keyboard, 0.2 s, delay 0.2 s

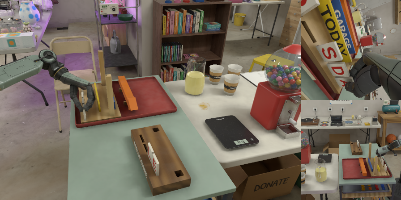R -292 577 876, 18 79 -58, 96 0 29, 3, tips 20 45 148, 27 67 150, 5 67 150, -16 62 145. Base. Camera 650, 0 52 85, 100 -1 0

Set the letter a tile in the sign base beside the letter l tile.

> r13 x3 middle 0 -1 0
